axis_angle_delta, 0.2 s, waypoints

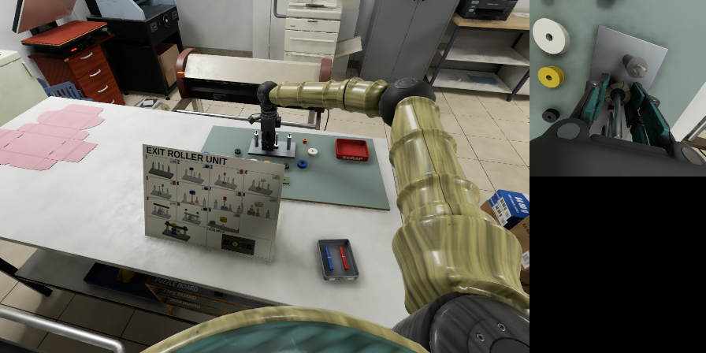R 907 -403 42, 0 0 -100, 84 -54 0, 36. Base. Head -24 46. Camera 124 -34 727, 64 -28 -72, -41 -91 0

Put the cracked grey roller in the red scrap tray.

position: 0.0 0.1 1.4; rotation: -0.95 0.30 0.04 0.1; gripper: 0.0
base: 0.0 0.0 0.0
head: 0.1 0.0
